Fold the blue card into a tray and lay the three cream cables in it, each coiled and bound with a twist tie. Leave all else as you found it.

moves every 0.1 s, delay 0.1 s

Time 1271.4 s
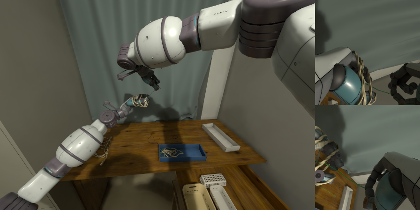C522 R501539407564577501512489599000t523551633i529564635m509556579e557480314 L481557411596470500500500400022t521463653i530421655m506421655e379615291 E500523

R487506503499499495500
R489507504499498496500 Li500494501
R490508505499497498500
R492508506498498499500
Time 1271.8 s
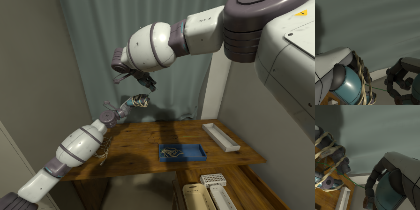C522 R497541409568573501509489599000t523551633i529564635m509556579e550482315 L481557411596470500500500400023t521464654i530422654m506421655e379615291 E500523

R492509505498498499500e492506503 Li500494501
R495506503e494502501 L500500500t503518500m500489501
R498502501500499500500e499500500 Li501494501
R500499500e502499499
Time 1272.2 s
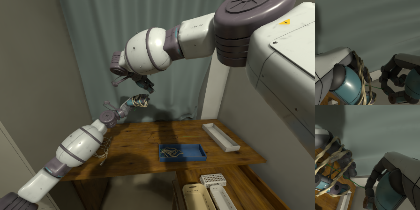C522 R494544410569572501507492599000t523551633i529564635m509556579e546485317 L481557411596470500500500400022t521463653i530421655m506421654e379615291 E500523

hold
Lt502520502
hold
Lt502521502
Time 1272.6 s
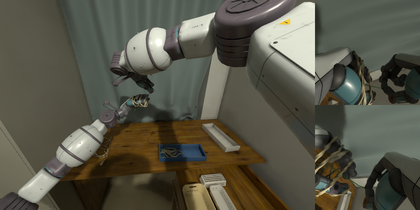C522 R494544411569572502506491599000t523551633i529564635m509556579e546485317 L481557411596470500500500400021t522462653i530421655m506421654e379615291 E500523

Lm500489502
Li500495501
hold
R501503500498499502500 Lt502519501m499490502
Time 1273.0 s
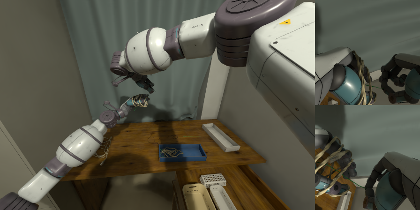C522 R494544411569572502506491599000t523551633i529564635m509556579e546485317 L481557411596470500500500400023t521464653i530421655m506420654e379615291 E500523

R504509501496497505500
R506513501495496508500
R508514501496496510500 Li500495500
R508513501497497512500 L501498500
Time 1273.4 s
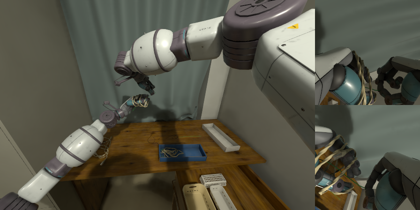C522 R495547411564576501503496600000t523551633i529564635m509556579e552486318 L481557411596470500500500400023t521464653i530420655m506420655e379615291 E500523

R509513500497498514500e534506501 L500496500
R509512500498499517500e537506500 L500494500i500495501m499491501
R509512501499500520500 L500494500
R509512501500500522500 L500492499m500492501
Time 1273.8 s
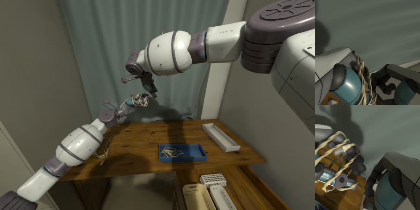C522 R498554411545589500500500600000t523551633i529564635m509556579e565489319 L481555411596470500500500400023t521464653i530421654m506420655e378614291 E500523

R509514502500500523500 L501492500i500495501
R507514502500500525500 L501490500500500501500
R504513502500500526500e547523497 L500490500
R502513501500500526500e546525495 L500491500500500501500
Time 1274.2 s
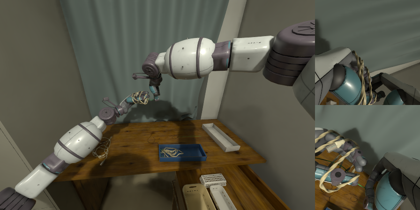C522 R499560412513599500500500600000t523551633i529564635m509556579e584496319 L481552411596471500500500400023t521464653i530421655m506420655e376611293 E500523

R499512500500500527500e542528496 L500490500500500501500
R499509501500501522500e533526497 L499491500500500501500t502518502
hold
R499502501500500504500
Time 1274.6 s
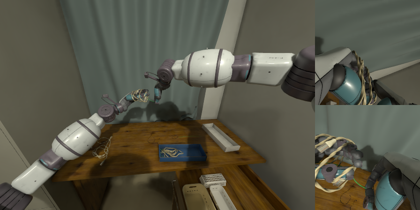C522 R498564412482598500501500600000t523551633i529564635m509556579e600507317 L481549411596473500500500400023t521464654i530421655m506420655e374607294 E500523

Lt502517501m499492501
L499500499
Lt502516501
Lm500492501
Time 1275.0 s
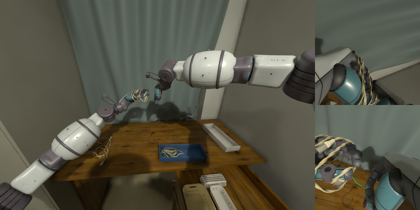C522 R498564412480598500500500600000t523551633i529564635m509556579e603508317 L481548411596472500500500400024t521465654i530421655m506420655e374606294 E500523

hold
Lt501515501i501496501
Lt501515500m500492501
Lt501505501i500499501m500497501
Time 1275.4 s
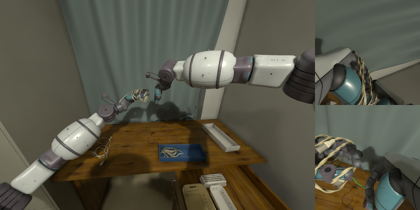C522 R498564412480598500500500600000t523551633i529564635m509556579e602508317 L481548411596472500500500400024t521465654i530420655m506421654e374606294 E500523

Lt500495500i500505500m500503501
Lt500494500i500507499m500504500
Lt500493499i500508499m500505500
Lt500494500i500506500m500505500
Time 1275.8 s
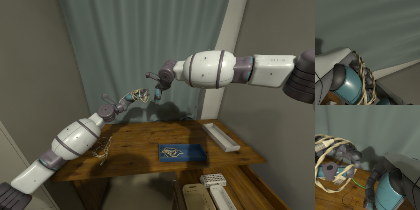C522 R498564412480598501500500600000t523551633i529564635m509556579e602508317 L481548411596472500500500400013t522458654i530426655m506425655e374606294 E500523

Li500505500m500505500
Lt500496500i500505500m500505500
Lt500495500i500506500m500505500
Lt500495500i500505500m500505500
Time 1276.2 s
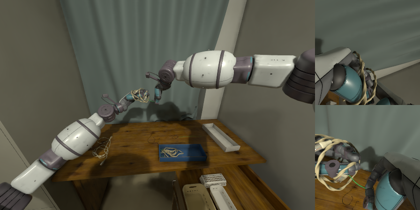C522 R498564412480598501500500600000t523551633i529564635m509556579e602508317 L481548411596472500500500400001t522453654i530432655m506431655e374606294 E500523

Lt500494500i500506500m500505500
Lt500492499i500506499m500505500
Lt500495499m500503500
Lt501485495i499510496m500505497
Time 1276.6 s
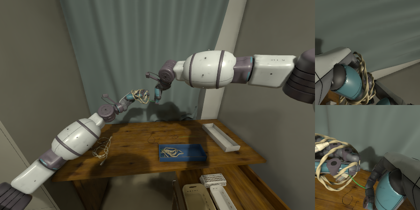C522 R498564412480598501500500600000t523551633i529564635m509556579e602508317 L481548411596472500500500400000t522453655i530434656m506435656e374606294 E500523

Lt502473490i499517493m500508495
Lt503464485i498523490m501511494
hold
Lt502467487i497522491m501508496
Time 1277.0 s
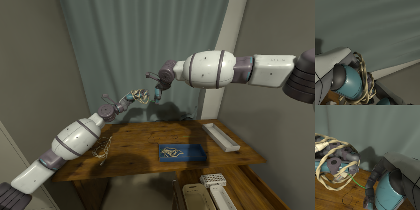C522 R498564412480598501500500600000t523551633i529564635m509556579e602508317 L481548411596472500500500400000t523451655i532435656m506438654e374606294 E500523

Lt500474490i497517493m500505497
Lt498481493i496512495m500502498
Lt498480493m500503499
hold
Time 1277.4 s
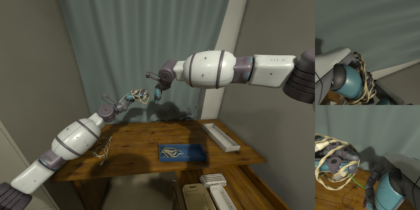C522 R498564412480598501500500600000t523551633i529564635m509556579e602508317 L481548411596472500500500400000t523451655i532434656m506439653e374606294 E500523

Li498514495
R500500499500500501500 L500499500m500502499
R497502499500500509500 L500494500500500501500
R494504499500500519500 L500489500
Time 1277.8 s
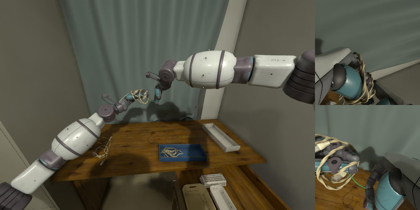C522 R498564412480598501500500600000t523551633i529564635m509556579e603508317 L481548411596472500500500400000t522451655i530434656m506440653e374606294 E500523

R494506500499500525500e529531495 L501486500500500501500
R493506500499500527500e527533495 L503487500500500502500
R490505500500500527500e525534495 L501487500
R487505499500500527500e522538496 L499488500
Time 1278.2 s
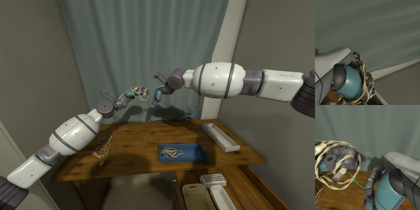C522 R492566412447585500500500600000t523551633i529564635m509556579e612519316 L481543411597474500500500400000t522451655i530434656m506439653e371601295 E500523

R485506499500500527500e517538498 L499491500
R484503500500500527500 L499487500
R484502500500500527500 L500490500500500501500
R482502499500500527500 L500491500500500502500
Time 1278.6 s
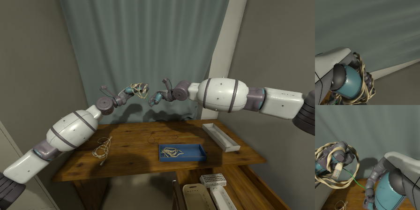C522 R485566412420560500500500600000t523551633i529564635m509556579e619533314 L481538411597474500500500400000t522451655i530434656m506439653e370596297 E500523

R481499499500500527500 L500490500
R480498499500500527500 L500491500500500501500
R480497499500500527500e492564502 L500492500500500501500
R481497500500500526500e486569501 L500491500500500501500
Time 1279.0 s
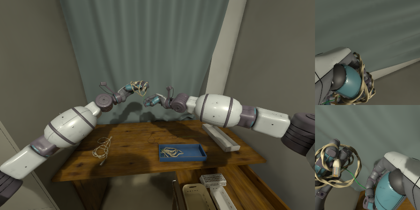C522 R477564411405532500500500600000t523551633i529564635m509556579e619552316 L481535411597476500500500400000t522451655i530434656m506439653e368592298 E500523

R487497500500501518500e487555499 L500494500500500501500
R495500500500501509500e493532499
Re498513499
hold
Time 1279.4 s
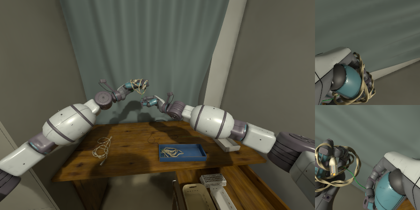C522 R472561411400507501501500600000t523551633i529564635m509556579e616571316 L481532410597477500500500400000t522451655i530434656m506439653e368589298 E500523

hold
hold
hold
hold
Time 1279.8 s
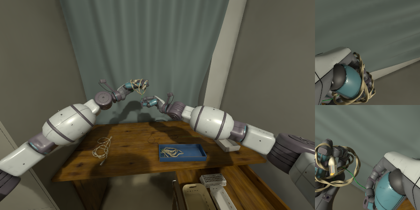C522 R472562411400507501501500600000t523551633i529564635m509556579e615573316 L481532410597477500500500400000t522451655i530434656m506439653e368589298 E500523

hold
R493496500500500509500 L500497500
R485493500500500518500 L500495500
R482494500499500523500 L500495501
R482490501500500524500 L499495501
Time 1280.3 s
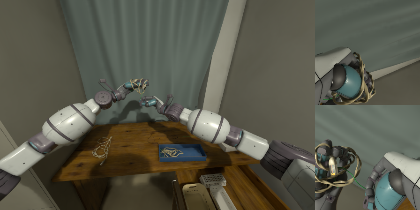C522 R470560411400499500500500600000t523551633i529564635m509556579e610585316 L481531411597477500500500400000t522451655i530434656m506439653e367588299 E500523

R483489501500500525500 L499494500
R484489500500501526500 L500495499
R485489500500501526500 L500495499
R485489500500501526500 L500497499
